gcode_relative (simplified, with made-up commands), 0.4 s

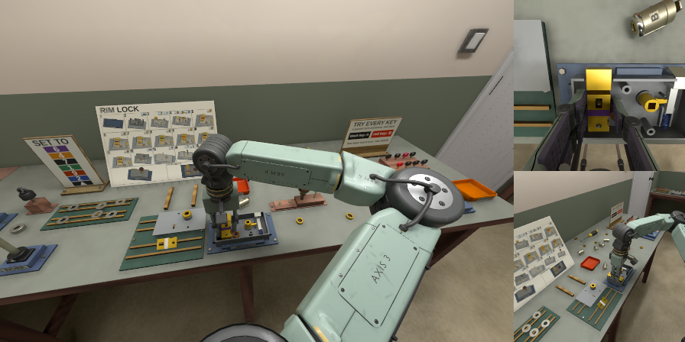R 575 21 35, 0 0 -100, 0 -100 0, 32. Base. Camera 241 -14 490, 78 -13 -61, -16 -99 0

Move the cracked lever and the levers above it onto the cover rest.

G91 G1 X0.0 Y0.0 Z0.0 A0.0 B0.0 C0.0 S14.7
